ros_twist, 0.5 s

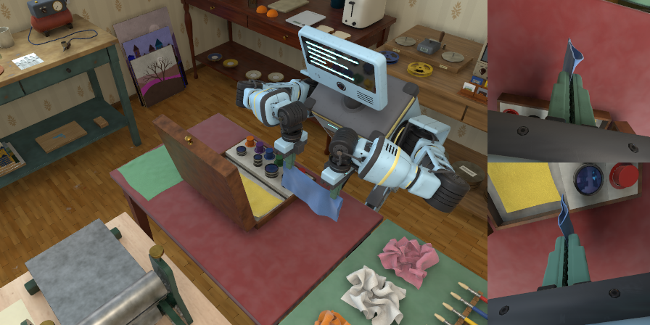R 480 -8 195, 1 1 -100, -100 0 -1, 2. L 481 184 193, 1 -1 -100, 100 1 1, 2. Base. Camera 1249 653 1126, -48 -56 -67, -74 68 -4

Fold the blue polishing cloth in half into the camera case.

right_twist: {linear: {x: -0.034, y: -0.116, z: 0.002}, angular: {x: 0.00, y: -0.01, z: 0.00}}
right_gripper: {position: 0.002}
left_twist: {linear: {x: -0.035, y: -0.118, z: 0.003}, angular: {x: 0.00, y: 0.00, z: 0.00}}
left_gripper: {position: 0.002}
cmd_vel: {linear: {x: 0.000, y: 0.000}, angular: {z: 0.000}}
